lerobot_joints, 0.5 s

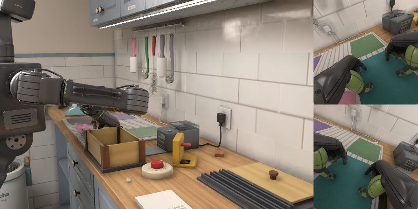R joints 80 32 -98 128 -147 86 -57, 421 -32 30, 9 32 -94, 96 -28 0, 28, tips 14 17 124, 15 76 125, 6 43 74, -10 40 66, -21 39 60. L joints 62 46 -74 119 49 -59 65, 450 61 30, -10 -32 -94, -96 28 0, 27, tips 15 -18 124, 15 -76 125, 7 -43 74, -10 -40 66, -21 -39 59. Torso joints 437. Base. Camera -303 -1184 406, 65 74 -17, 75 -66 -1
{"right_j1.pos": 79.5, "right_j2.pos": 32.1, "right_j3.pos": -98.3, "right_j4.pos": 128.0, "right_j5.pos": -147.1, "right_j6.pos": 85.7, "right_j7.pos": -56.5, "right_grip.pos": 29, "right_thumb_x.pos": 14.5, "right_thumb_y.pos": 17.0, "right_thumb_z.pos": 124.3, "right_index_x.pos": 14.9, "right_index_y.pos": 76.4, "right_index_z.pos": 125.2, "right_middle_x.pos": 6.4, "right_middle_y.pos": 43.4, "right_middle_z.pos": 74.4, "right_ring_x.pos": -9.6, "right_ring_y.pos": 39.9, "right_ring_z.pos": 66.0, "right_little_x.pos": -21.1, "right_little_y.pos": 38.7, "right_little_z.pos": 59.9, "left_j1.pos": 62.3, "left_j2.pos": 45.9, "left_j3.pos": -74.2, "left_j4.pos": 118.9, "left_j5.pos": 49.2, "left_j6.pos": -59.4, "left_j7.pos": 65.0, "left_grip.pos": 28, "left_thumb_x.pos": 14.9, "left_thumb_y.pos": -17.7, "left_thumb_z.pos": 124.4, "left_index_x.pos": 14.9, "left_index_y.pos": -76.3, "left_index_z.pos": 125.4, "left_middle_x.pos": 6.6, "left_middle_y.pos": -43.4, "left_middle_z.pos": 73.9, "left_ring_x.pos": -9.6, "left_ring_y.pos": -40.0, "left_ring_z.pos": 65.9, "left_little_x.pos": -21.4, "left_little_y.pos": -39.4, "left_little_z.pos": 59.5, "t1.pos": 437.3, "forward.pos": 0.0, "left.pos": 0.0, "turn_left.pos": 0.0}

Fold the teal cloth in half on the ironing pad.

{"right_j1.pos": 78.8, "right_j2.pos": 32.1, "right_j3.pos": -98.7, "right_j4.pos": 127.3, "right_j5.pos": -148.1, "right_j6.pos": 84.9, "right_j7.pos": -56.3, "right_grip.pos": 28, "right_thumb_x.pos": 15.4, "right_thumb_y.pos": 17.8, "right_thumb_z.pos": 124.3, "right_index_x.pos": 14.8, "right_index_y.pos": 76.5, "right_index_z.pos": 125.2, "right_middle_x.pos": 6.4, "right_middle_y.pos": 43.4, "right_middle_z.pos": 74.5, "right_ring_x.pos": -9.7, "right_ring_y.pos": 40.6, "right_ring_z.pos": 65.2, "right_little_x.pos": -20.9, "right_little_y.pos": 38.7, "right_little_z.pos": 59.9, "left_j1.pos": 61.7, "left_j2.pos": 45.3, "left_j3.pos": -74.5, "left_j4.pos": 118.3, "left_j5.pos": 48.4, "left_j6.pos": -59.0, "left_j7.pos": 65.1, "left_grip.pos": 29, "left_thumb_x.pos": 15.0, "left_thumb_y.pos": -17.4, "left_thumb_z.pos": 124.4, "left_index_x.pos": 15.3, "left_index_y.pos": -76.6, "left_index_z.pos": 125.4, "left_middle_x.pos": 6.6, "left_middle_y.pos": -43.3, "left_middle_z.pos": 74.0, "left_ring_x.pos": -9.6, "left_ring_y.pos": -39.9, "left_ring_z.pos": 65.8, "left_little_x.pos": -20.9, "left_little_y.pos": -39.4, "left_little_z.pos": 58.8, "t1.pos": 437.1, "forward.pos": -0.1, "left.pos": 0.1, "turn_left.pos": 0.0}
